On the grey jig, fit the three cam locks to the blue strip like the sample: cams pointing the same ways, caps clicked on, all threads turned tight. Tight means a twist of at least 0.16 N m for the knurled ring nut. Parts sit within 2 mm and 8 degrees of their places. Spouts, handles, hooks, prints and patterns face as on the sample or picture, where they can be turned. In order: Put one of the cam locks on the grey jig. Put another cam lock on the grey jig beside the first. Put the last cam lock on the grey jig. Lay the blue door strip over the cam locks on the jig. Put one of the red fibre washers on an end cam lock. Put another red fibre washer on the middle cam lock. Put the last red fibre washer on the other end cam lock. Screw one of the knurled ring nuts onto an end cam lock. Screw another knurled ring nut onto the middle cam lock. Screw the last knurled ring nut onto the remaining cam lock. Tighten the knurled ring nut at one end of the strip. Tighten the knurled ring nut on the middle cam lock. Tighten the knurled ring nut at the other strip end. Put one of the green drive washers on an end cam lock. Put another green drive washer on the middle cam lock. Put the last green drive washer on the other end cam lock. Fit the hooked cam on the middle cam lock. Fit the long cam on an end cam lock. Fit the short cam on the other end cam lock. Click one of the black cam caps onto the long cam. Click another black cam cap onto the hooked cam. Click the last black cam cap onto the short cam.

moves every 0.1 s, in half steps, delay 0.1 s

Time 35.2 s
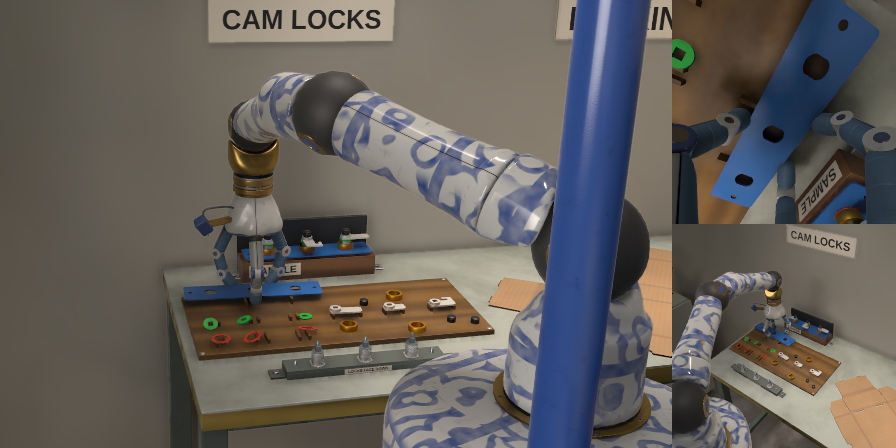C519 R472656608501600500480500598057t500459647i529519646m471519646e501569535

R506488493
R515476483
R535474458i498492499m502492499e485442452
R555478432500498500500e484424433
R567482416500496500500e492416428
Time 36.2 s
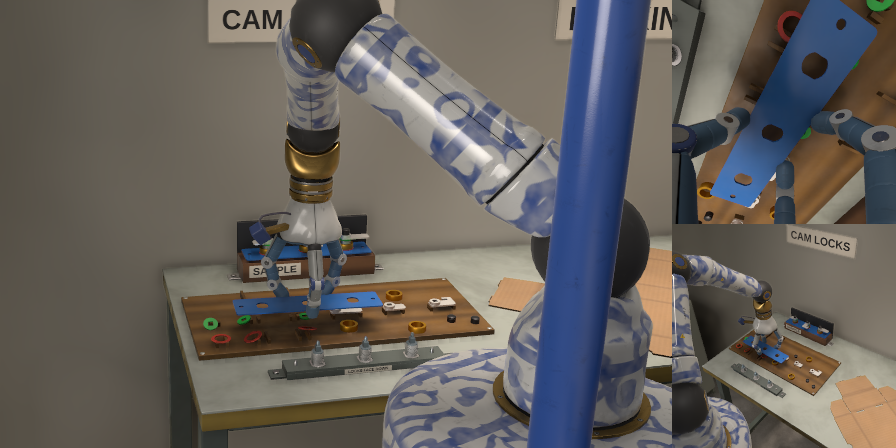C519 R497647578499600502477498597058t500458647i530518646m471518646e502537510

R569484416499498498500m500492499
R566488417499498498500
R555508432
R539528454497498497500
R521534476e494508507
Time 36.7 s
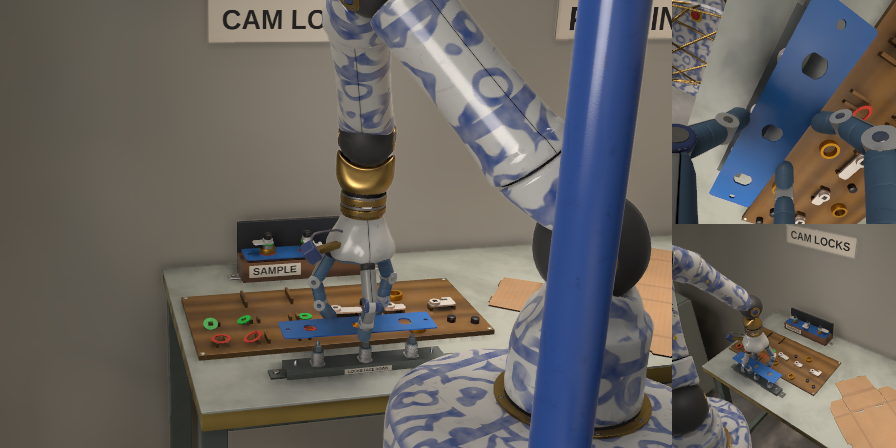C519 R513648560500600502475498597058t500458647i530518646m470518646e511525502

R507528491e489514509
R504514498500500500500e491510506
Re496502502
hold
hold
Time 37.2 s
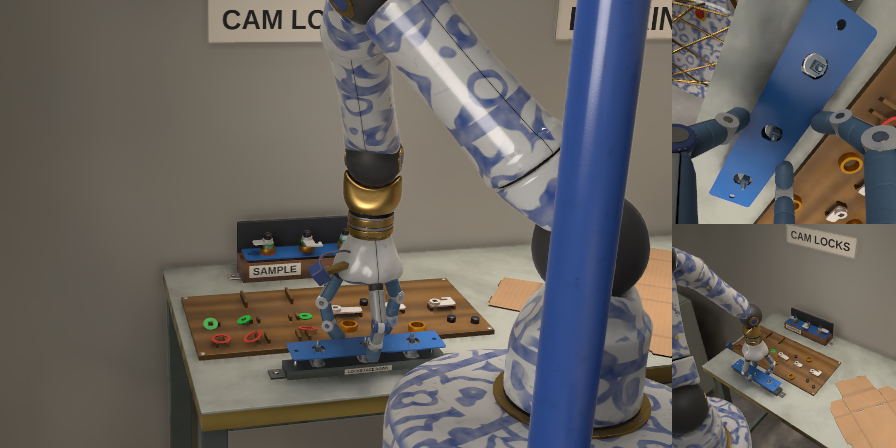C519 R514651559500600501475499597058t500458647i530518646m470518646e509527503

R498500501
R499500503
R499500503500498500500
R499502503
R500508500
R500510500
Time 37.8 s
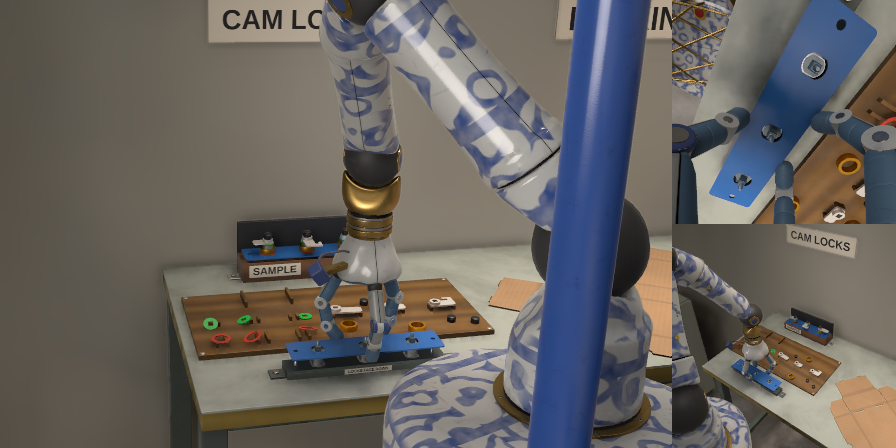C519 R513652559500600501474499597058t500458647i530518646m470518646e508528504

R502510499
R500510500
R500510500
R501510502
R501510502
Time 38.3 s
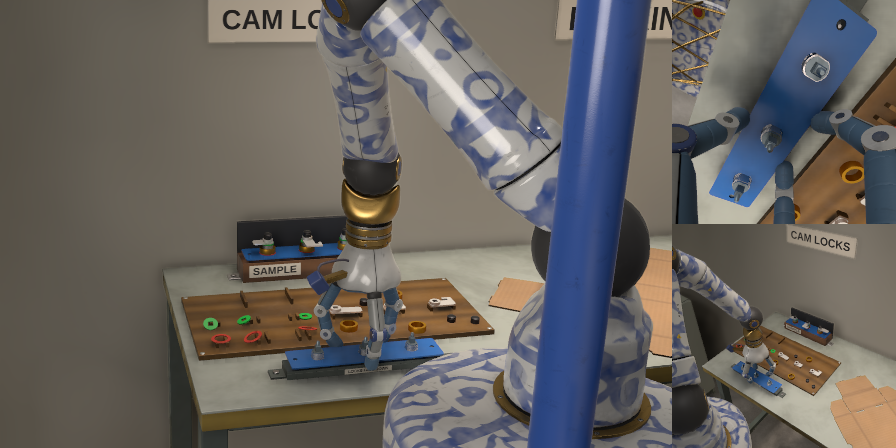C519 R513655559500600501474499597058t500458647i530518646m470518646e508530506

R500508500
hold
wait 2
R500502500t500509498i499496499m501496499
Rt500502500i500499500m500499500
Rt500499500i501500500m499500500
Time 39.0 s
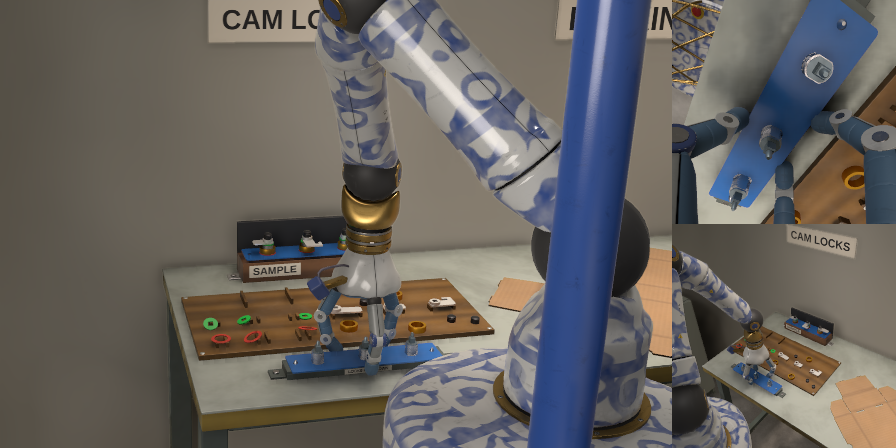C519 R513657559500600501474499597061t500456647i531519646m469519646e507530507

Rt500499500i502500500m499500500
Rt500498500i502501500m498501500
Rt500498500i503501500m497501500
Rt500494500i509504500m491504500
Ri509504500m491504500
Rt500497500
Rt500501499
R500496500t500502500m498501501
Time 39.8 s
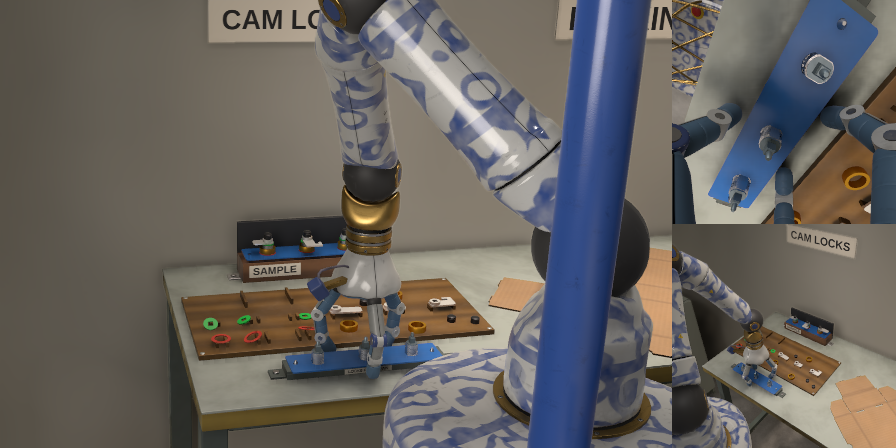C519 R513657559500600501474499597078t500451647i540523646m460523646e507530507

R500482500
R500464500t500501500
R500446500
R500440500
R500452500
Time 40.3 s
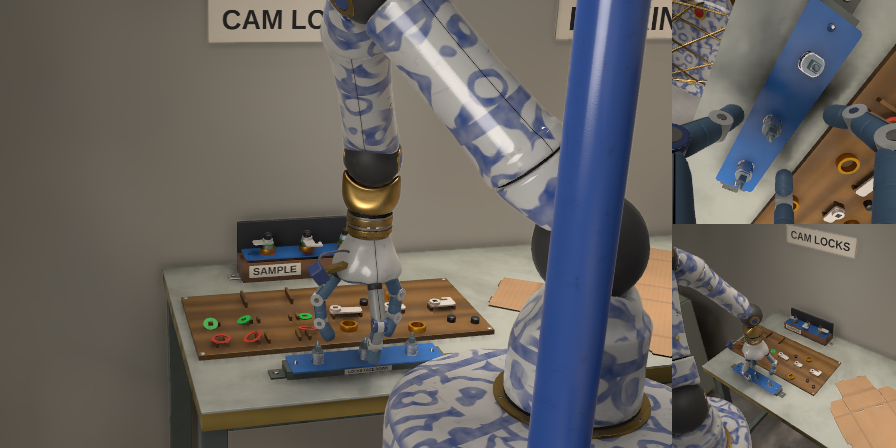C519 R513648559500600501474499597078t500453647i540523646m459524647e511525501

R500470500
R500488500
hold
hold
hold
Ri501501501
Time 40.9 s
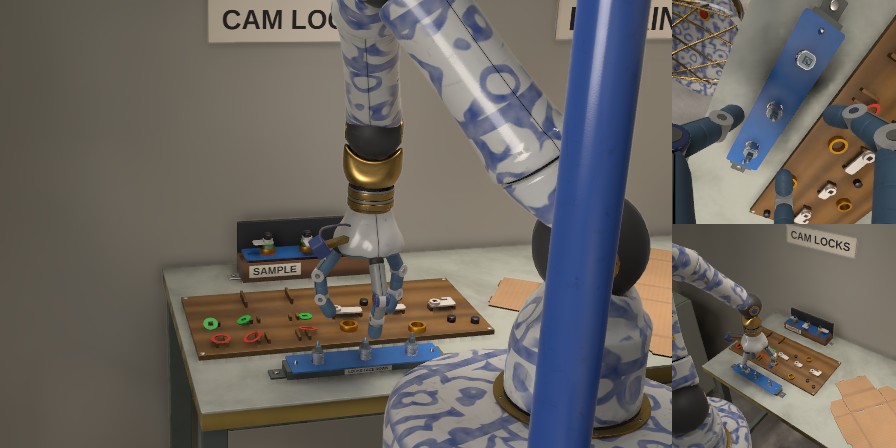C519 R513643559500600501474499597078t500453647i541523646m459524647e513523499

Rt500494502i506503502m495503501
Rt500483503i515509503m485509502
R500498500t500472501i524514501m476514501
Rt500473499i525514499m475514499
Rt500483498i517510497
Rt500490498m492505498
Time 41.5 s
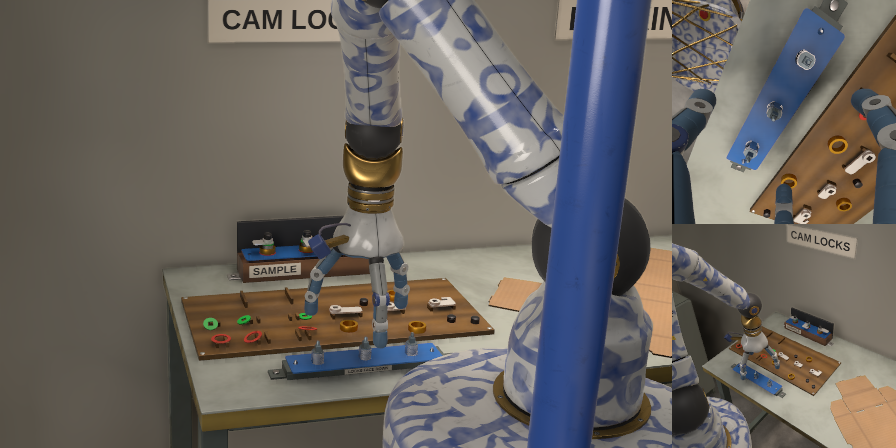C519 R513642559500600501474499597142t500421648i569540647m430540648e513523499

hold
hold
R498500501t500507500i497498500m502499500
R496500502t500513500i492496500m507496500
R490502502501502497500i489494500m510494500
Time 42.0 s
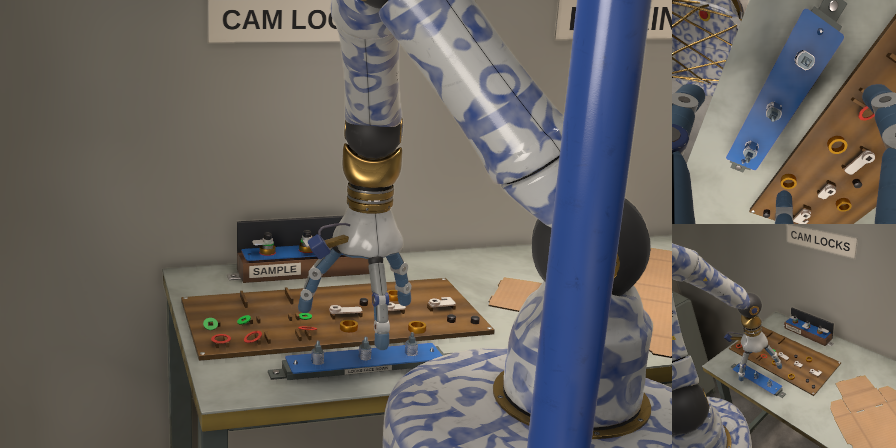C519 R513642560500600501474499597139t500424647i567539647m432539647e513523499

R484504504503504497500t500509499i490494500m509495499
R478504505503506497500t500506500i490494500m508495499
R474504504502506495500t500505500i490494500m509495500e472522485
R468506507501508493500t500505500i490494500m510494500e465528484
R464508508503508492500t500506500i490494500m510494500e465530484
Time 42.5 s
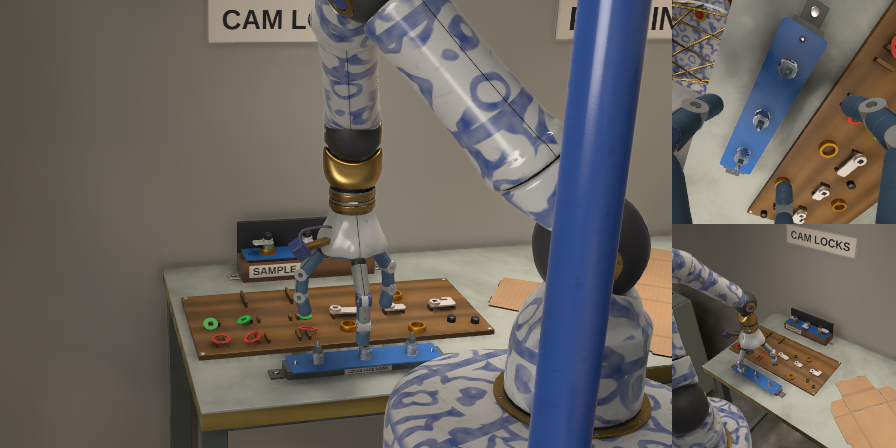C519 R506644561506600503480498598105t500437647i550529647m448530647e506528496

R463508511506510493500t500507500i490494500m509494500e468530485
R463506509504510494500t500508500i490494500m510494500e468532485
R463506509503508492500t500508500i490494497m510494499e469532487
R463508509503508492500t500508500i490494493m510494496e471534488
R463508509504510494500t500508500i490494489m510494491
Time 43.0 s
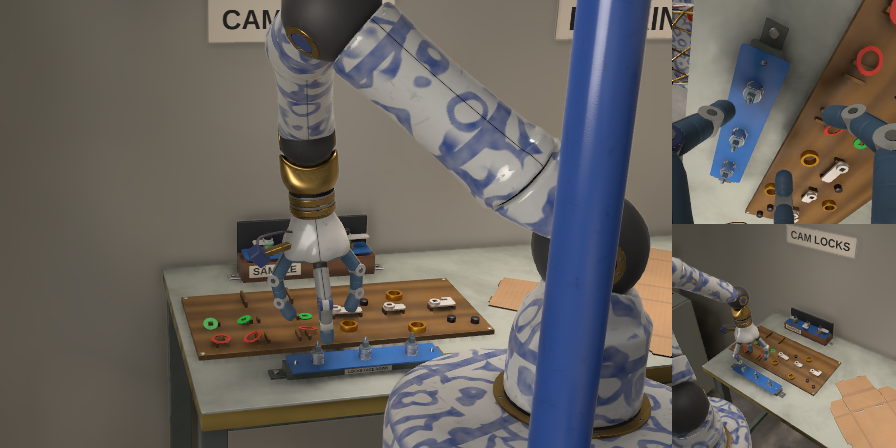C519 R497646563513599506487496599077t500447647i536521644m461522646e498537493

R463508509506510493500t500508500i490494489m511494487
R463508509505510491500t500511495i490495492m510494490
R463508509503508492500t500512491i491495496m510495494
R463506509504508494500t500512488i498499498m508496498
R463506509504510494500t500512490i496498499m503498499
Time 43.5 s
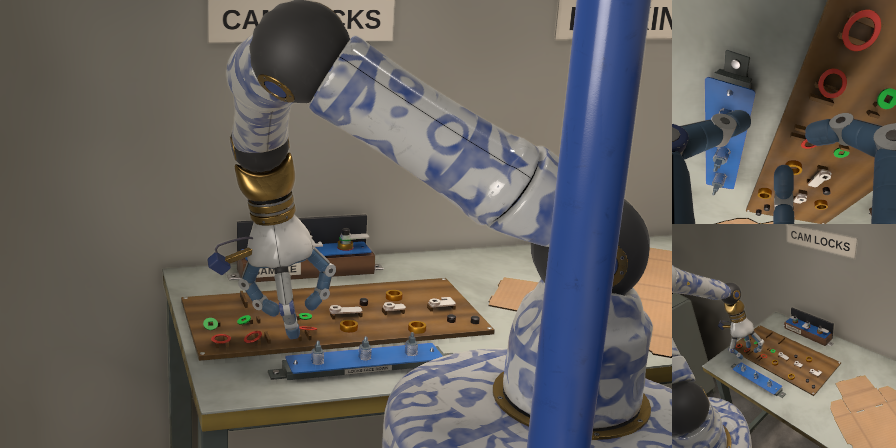C519 R486648566521597508496492600042t500465637i523513633m478513633e491546491

R464508508504510494500t500510494m503498500
R464508508504508494500t500507497m501499500
R466506507504508494500t500505499
R471506508502508495500t500495502i498498499m503498498
R473506509502506495500t500494501i500500501m501500499
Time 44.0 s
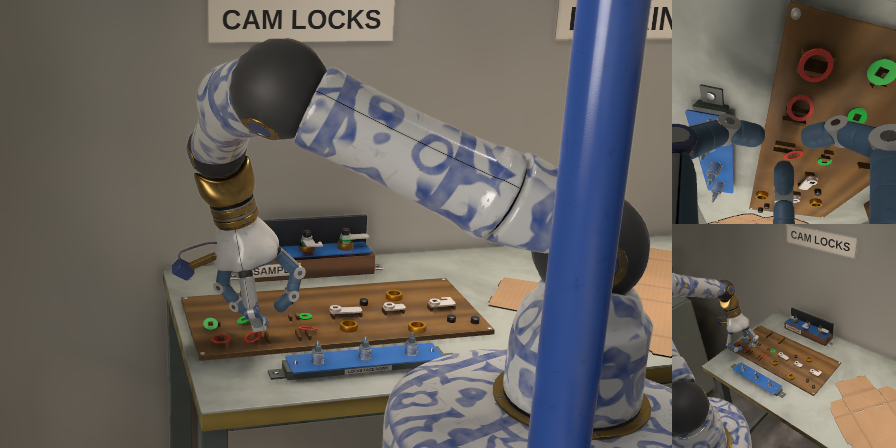C519 R478650567527596509503490599033t500474633i521512632m479512633e487555492

R477506507502506495500t500501500
R482506503503504497500t500505498i499500500m501500500
R486508503501504497500t500508498i496498498m503498499
R490508502t500500499i500500499m499500501
R496508502t500501500m499500501
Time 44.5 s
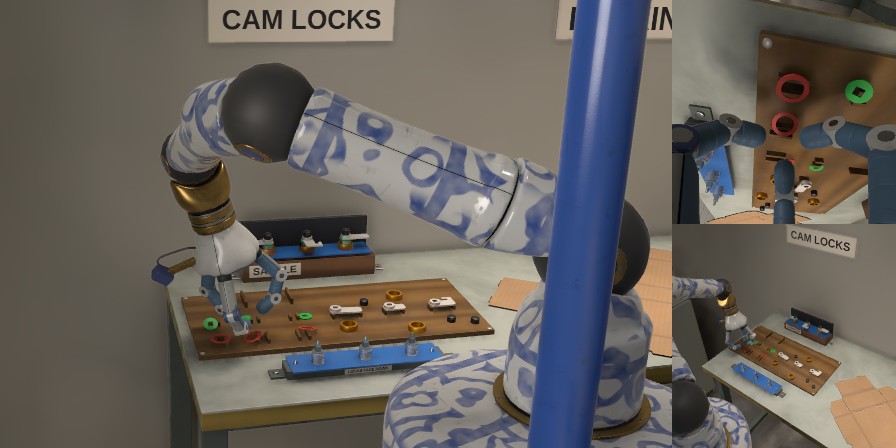C519 R474652569531595509507488599029t500476632i518511632m482511632e485561493

R500506500i502501501m498501501
R500504500
Rt500501500
hold
hold
R503506501
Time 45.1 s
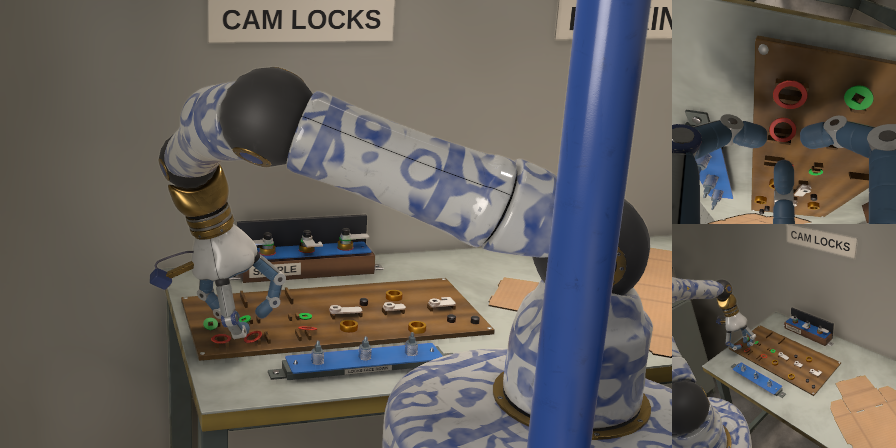C519 R473653569530595509507488599031t500476632i520512632m480512633e485561494

R504514500
R507520501
R510524503
R507520501
R504512500e495512498
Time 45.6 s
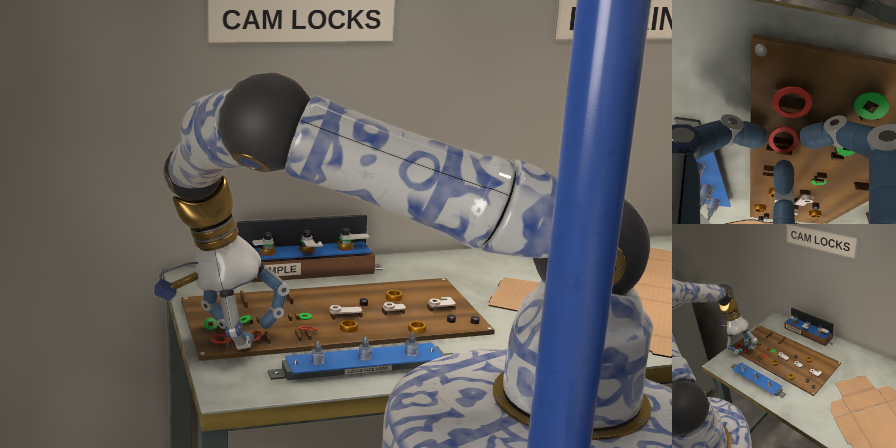C519 R475659569530595509507488599031t500476632i520512632m480512633e484563494

R503506501
hold
hold
Rt500503500i499499501m502499500
Rt500505500i497498501m504498500
Rt500505500
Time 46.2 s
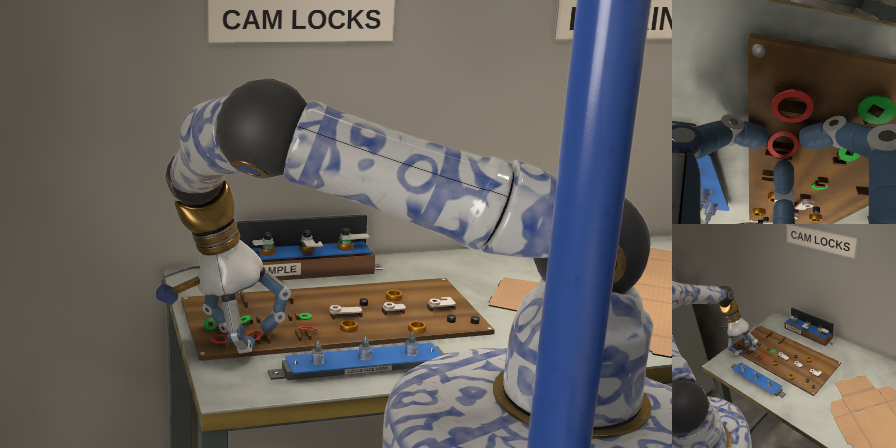C519 R475659569530595509507488599026t500479632i518511632m482511633e484564494

Rt500504500i496498501m504498500
Rt500503500i496498500m504497500
Rt500503500i496498500m504497500
Rt500499499i499499499m501499499
Rt500501498i496497497m504498497
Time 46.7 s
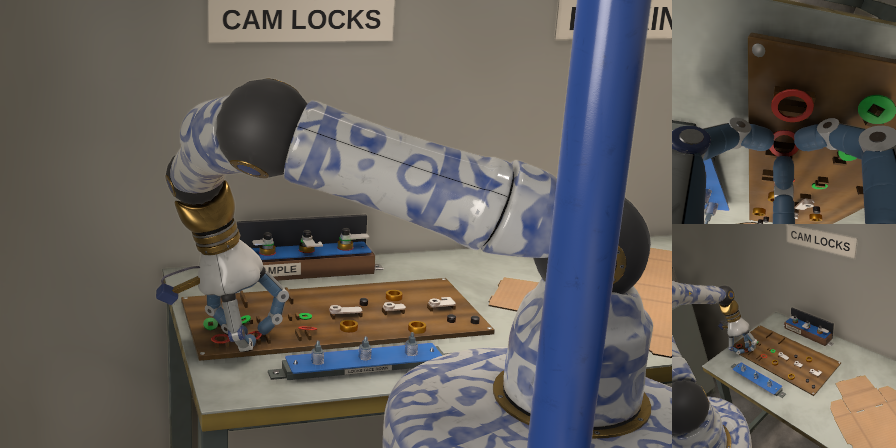C519 R475659569530595509507488599020t500482633i516509633m484509633e484564494

Rt500502497m505498496
Rt500503498m504499498
hold
Rm503498499
hold
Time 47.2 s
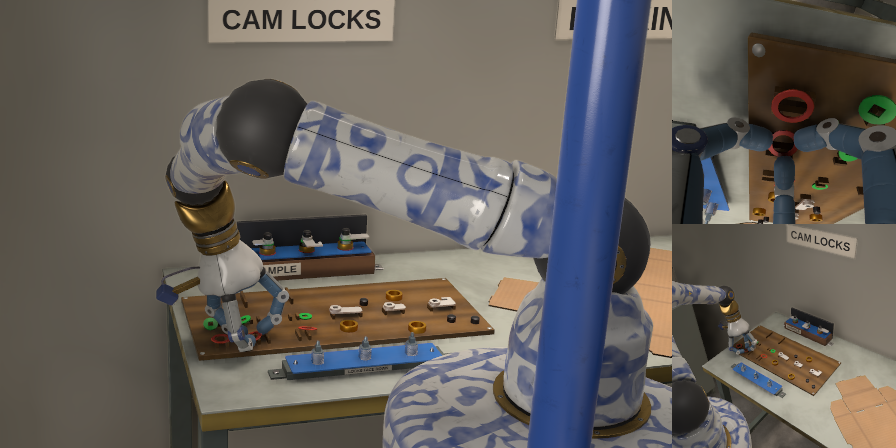C519 R475659569530595509507488599020t500481632i516509632m485509632e484564494

R500498500
R502486499
R507474495499498503500
R525468481494490511500
R545468469489482522500
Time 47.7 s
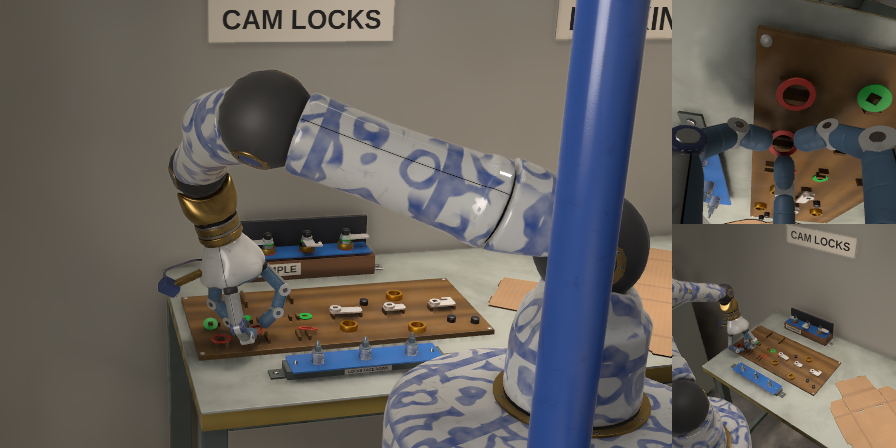C519 R477655568527596509504490599020t500481632i515509632m485509632e485558493

R562470457485474528500
R569476452484472530500
R568480451484472530500e573400520
R565484452485472528500e574416528
R552500464488478522500e557446533
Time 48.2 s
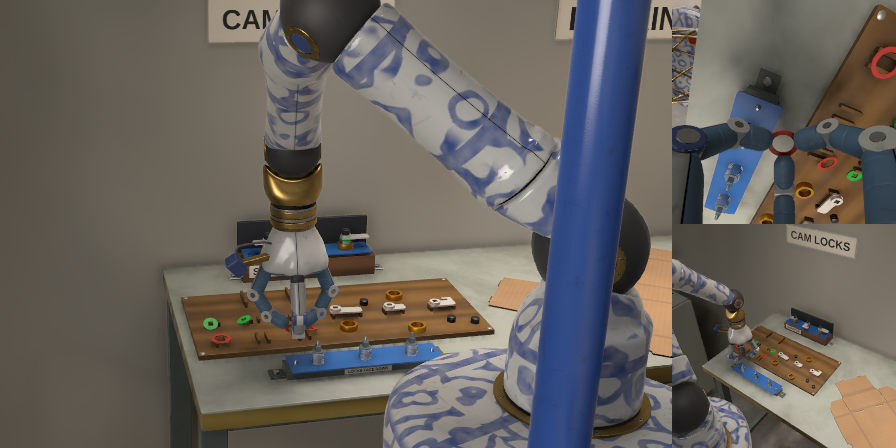C519 R493648555499600500481500598020t500481632i515509632m485509632e503531495

R536516477491486515500
R517524489494494507500
R507522495i497496497m502497498
hold
hold
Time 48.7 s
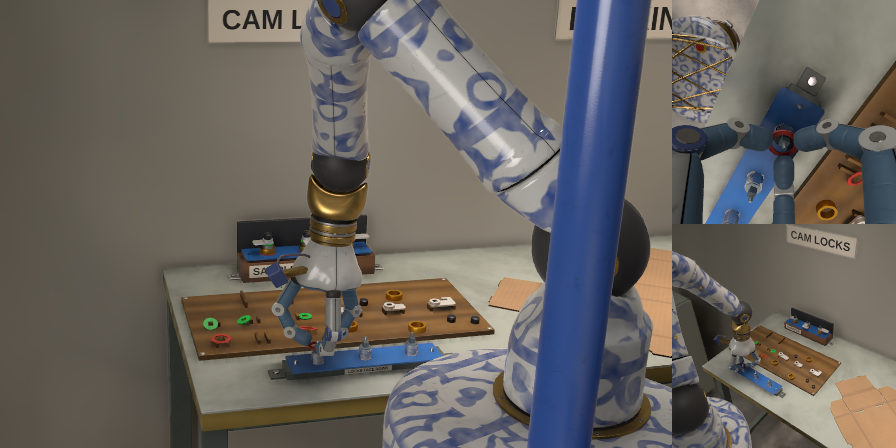C519 R498653552492600495475503597020t500481632i516508632m485508632e506529501

hold
R498502501499498498500
R498508501499498492500
R498510501498500486500
R500512500498500486500
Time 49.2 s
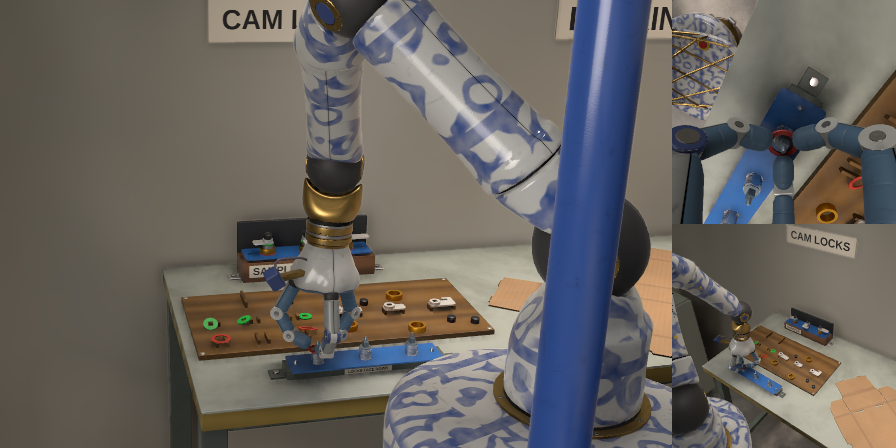C519 R498654552499600494475506597020t500481632i516508632m485508632e503532500

R500512500501500491500
R500510500
R500510500
R500510500
Ri496498499m503497498
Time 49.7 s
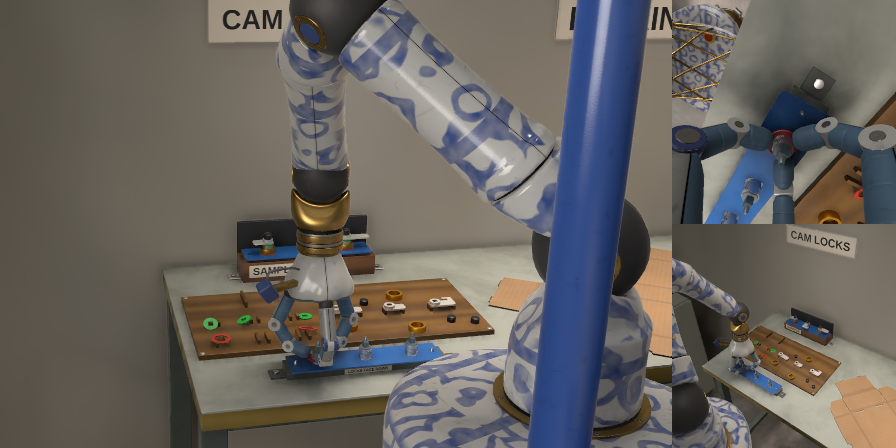C519 R498657552502600494475506597020t500481632i516508632m485508632e501535499

hold
hold
Rt500501500i499500499m501499499
Rt500498501i502501500m500501500
Rt500497501i503502500m499502500
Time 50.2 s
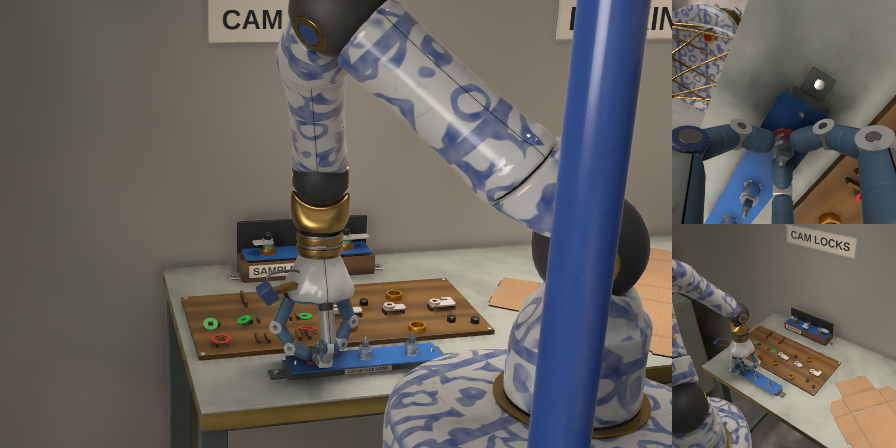C519 R498657552502600494475506597017t500483631i514507631m485507632e501535499

Rt500496501i503502501m498502501
Rt500496500i504502500m497502500
Rt500498500i503502500m497502500
Ri502502500
Rt500500501i501502501
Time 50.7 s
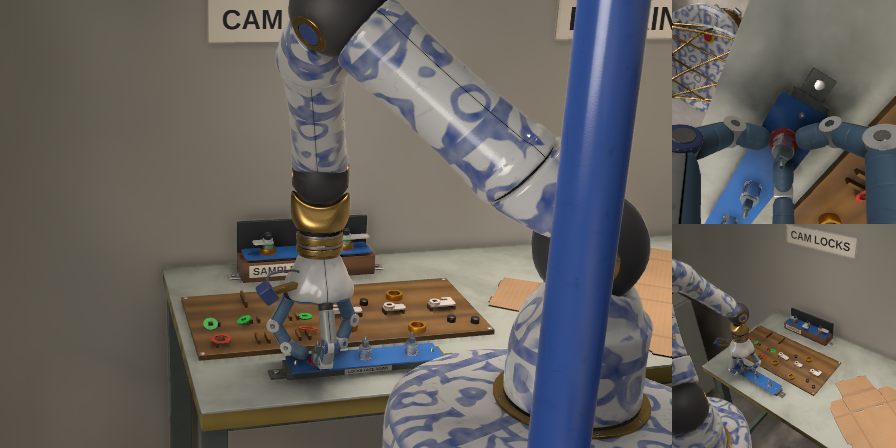C519 R498657552502600494475506597027t500478632i519510632m481510632e501535499

R500492500t500498501i502502501m498502501
R500480500m498502500
R485470506
R458468519503500501500
R433474527
R419486533504500500500e472532494
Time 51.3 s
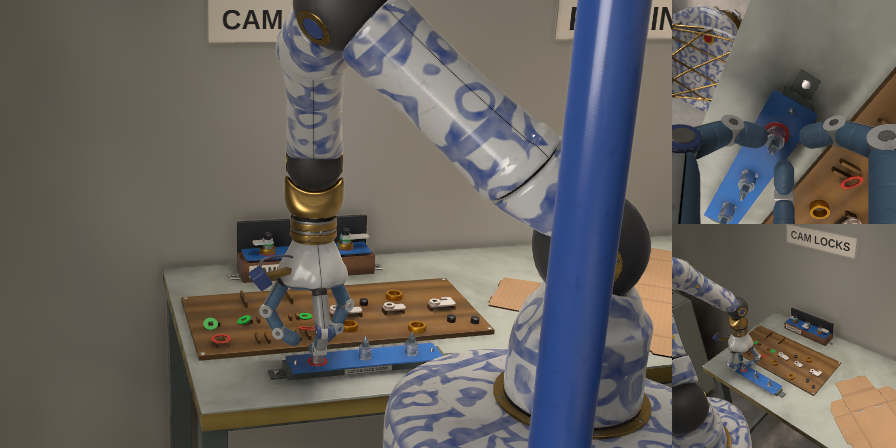C519 R490651555502600495474505596031t500476633i520512633m479512632e501534497

R413496535507500501500e467542498
R411500536
R417500534505500502500
R428502529505500502500
R448504521
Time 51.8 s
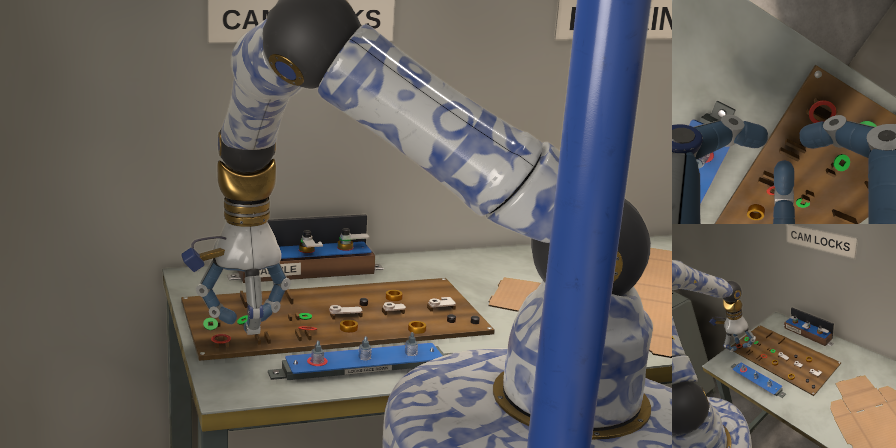C519 R470650564502600499474501597031t500476633i520512633m479512632e493545499

R472510511
R491512506
R498508501
hold
hold
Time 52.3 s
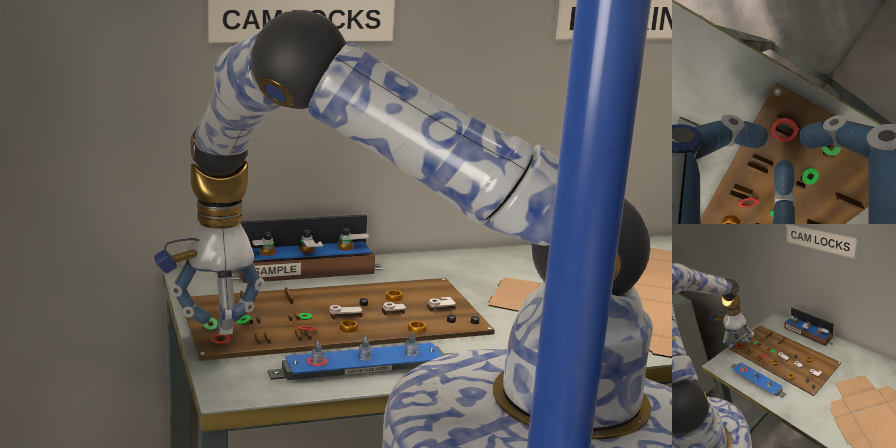C519 R464653566501600500474500597031t500476633i520512633m479512632e492548500

hold
R501506502503500501500
R501512502
R503520501
R503524501
R500520500
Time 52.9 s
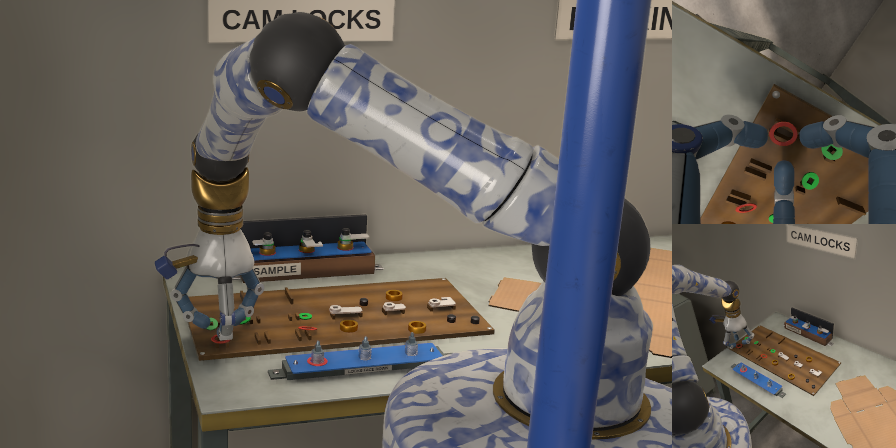C519 R465656566500600501474499597031t500476633i520512633m479512632e491550501

R500512500
R500506500
hold
hold
Rt500504500i497499500m502499500
